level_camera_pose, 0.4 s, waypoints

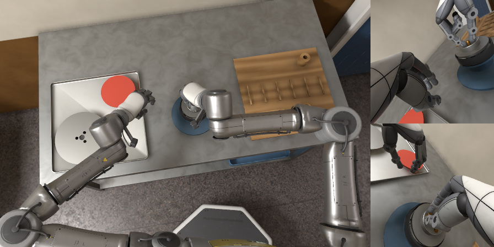R 2 1007 381, 0 100 0, -64 0 77, 1, tips 16 38 135, 17 62 136, 7 48 68, -11 46 60. L -155 1025 385, 18 94 29, -49 34 -80, 22, tips 15 -32 134, 25 -70 136, 6 -69 136, -11 -70 131. Base. Camera 1138, -1 95 30, 100 2 0
R501752345500600500436500577001t500500500i500500500m500500500r500500500 L461756346518594529451534420022t500500500i500500500m500500500r500500500 B500500500

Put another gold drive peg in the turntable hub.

R500752345500600500436500577007t499495500i499506500m500500501r500500502 Li500501500
